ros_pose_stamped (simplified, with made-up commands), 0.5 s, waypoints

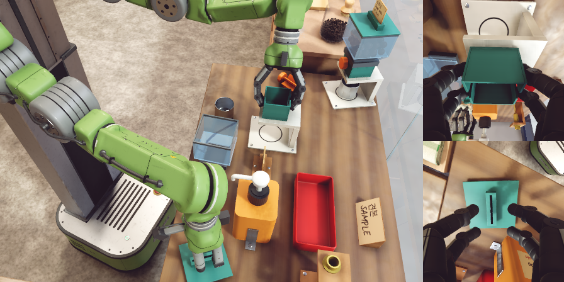R 600 -272 73, 0 0 -100, -67 74 0, 38, tips 18 -27 147, 18 27 146, -18 27 146, -18 -27 146. L 606 141 136, 14 -43 -89, 96 29 1, 62, tips 18 39 147, 18 -39 147, -18 -39 147, -18 39 147. Base. Camera 746 -523 817, -27 55 -79, 90 44 0
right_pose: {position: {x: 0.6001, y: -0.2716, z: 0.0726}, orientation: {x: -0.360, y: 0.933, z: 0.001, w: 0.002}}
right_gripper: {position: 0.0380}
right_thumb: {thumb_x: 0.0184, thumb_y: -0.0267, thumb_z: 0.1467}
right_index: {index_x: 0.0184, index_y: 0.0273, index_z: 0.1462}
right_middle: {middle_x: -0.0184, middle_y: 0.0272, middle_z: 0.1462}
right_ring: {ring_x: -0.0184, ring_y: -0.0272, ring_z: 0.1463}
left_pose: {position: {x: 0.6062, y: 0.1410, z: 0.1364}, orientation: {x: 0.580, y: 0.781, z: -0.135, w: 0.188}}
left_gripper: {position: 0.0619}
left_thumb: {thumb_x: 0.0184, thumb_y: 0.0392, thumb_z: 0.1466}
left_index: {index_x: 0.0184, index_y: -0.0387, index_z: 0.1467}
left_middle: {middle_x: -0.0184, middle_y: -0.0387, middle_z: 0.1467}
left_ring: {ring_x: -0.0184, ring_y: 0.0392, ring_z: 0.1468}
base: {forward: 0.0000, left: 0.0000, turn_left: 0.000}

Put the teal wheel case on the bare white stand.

right_pose: {position: {x: 0.6003, y: -0.2717, z: 0.0725}, orientation: {x: -0.360, y: 0.933, z: 0.001, w: 0.002}}
right_gripper: {position: 0.0381}
right_index: {index_x: 0.0184, index_y: 0.0275, index_z: 0.1463}
right_middle: {middle_x: -0.0184, middle_y: 0.0275, middle_z: 0.1463}
right_ring: {ring_x: -0.0184, ring_y: -0.0275, ring_z: 0.1463}
left_pose: {position: {x: 0.6052, y: 0.1429, z: 0.1466}, orientation: {x: 0.580, y: 0.781, z: -0.135, w: 0.189}}
left_gripper: {position: 0.0756}
left_thumb: {thumb_x: 0.0184, thumb_y: 0.0472, thumb_z: 0.1466}
left_index: {index_x: 0.0184, index_y: -0.0470, index_z: 0.1467}
left_middle: {middle_x: -0.0184, middle_y: -0.0469, middle_z: 0.1467}
left_ring: {ring_x: -0.0184, ring_y: 0.0473, ring_z: 0.1468}
base: {forward: -0.0001, left: 0.0000, turn_left: 0.000}
